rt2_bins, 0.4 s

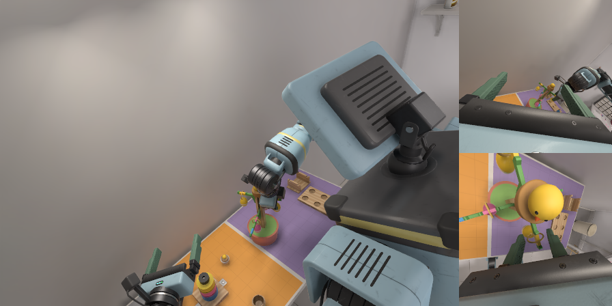R 446 27 222, 17 -41 -89, 38 -81 45, 44. L 428 420 397, 70 -71 -7, -65 -68 34, 110. Base. Camera -16 535 951, 65 -49 -58, -68 -72 -16

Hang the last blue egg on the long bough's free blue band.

0 128 136 157 129 124 152 153 128 128 128 128 128 128 0 128 128 128
